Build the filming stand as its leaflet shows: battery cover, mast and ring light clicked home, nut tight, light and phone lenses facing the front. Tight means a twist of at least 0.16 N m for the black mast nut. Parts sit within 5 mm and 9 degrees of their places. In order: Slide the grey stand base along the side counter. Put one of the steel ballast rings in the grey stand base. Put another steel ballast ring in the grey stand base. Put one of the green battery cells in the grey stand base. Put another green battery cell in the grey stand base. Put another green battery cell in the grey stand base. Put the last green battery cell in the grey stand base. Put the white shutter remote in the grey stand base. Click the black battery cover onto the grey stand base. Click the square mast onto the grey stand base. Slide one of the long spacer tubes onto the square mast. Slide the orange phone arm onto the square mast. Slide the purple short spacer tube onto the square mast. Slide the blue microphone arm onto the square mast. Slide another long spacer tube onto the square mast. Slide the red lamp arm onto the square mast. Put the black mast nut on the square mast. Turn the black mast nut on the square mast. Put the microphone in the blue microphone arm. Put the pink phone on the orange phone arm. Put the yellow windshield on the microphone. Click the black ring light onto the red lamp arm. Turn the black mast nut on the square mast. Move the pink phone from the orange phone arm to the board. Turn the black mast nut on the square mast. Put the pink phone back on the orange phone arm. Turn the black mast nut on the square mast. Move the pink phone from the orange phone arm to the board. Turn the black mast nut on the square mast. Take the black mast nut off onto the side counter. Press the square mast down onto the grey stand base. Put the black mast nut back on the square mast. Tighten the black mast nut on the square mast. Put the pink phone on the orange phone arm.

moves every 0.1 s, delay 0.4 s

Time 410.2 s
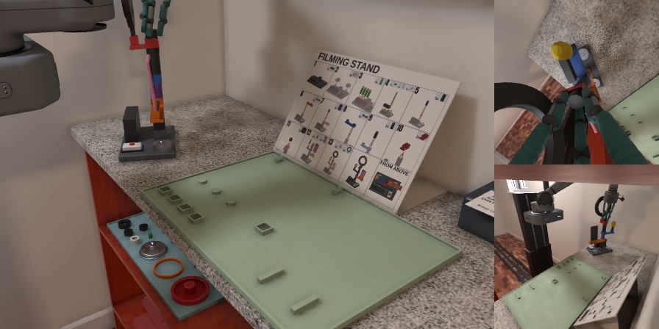C525 R435545552479598499586519547031e442465495

R501513501
hold
R501513501499500500500
hold
hold
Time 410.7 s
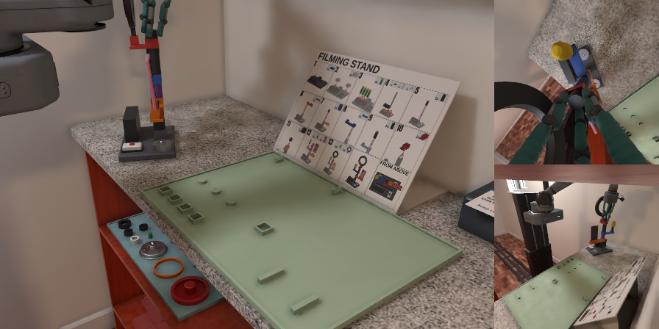C525 R435545552479598500586519547031e442465495

R501510500
R501507500
R501504500
R501501500
R500499500
R500499500499500500519
